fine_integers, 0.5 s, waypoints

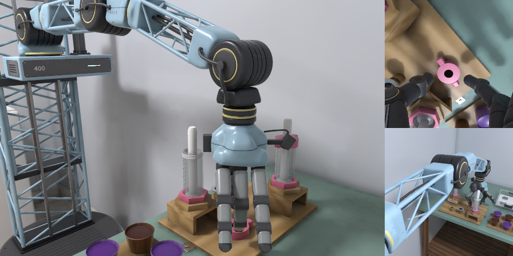R 1006 0 860, 0 0 -100, 69 -72 0, 57, tips 0 -41 176, 30 125 157, 0 39 178, -30 124 157. Camera 1332 -430 1164, -70 67 -25, 70 72 -1
100561,40,85979,-29133,-11656,25,5654,0,-4109,17553,3034,12481,15693,0,3875,17785,-3035,12432,15717

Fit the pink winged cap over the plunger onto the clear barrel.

100567,36,83419,-29130,-11648,19,4996,0,-3609,17553,3034,12474,15701,0,3375,17785,-3034,12405,15699
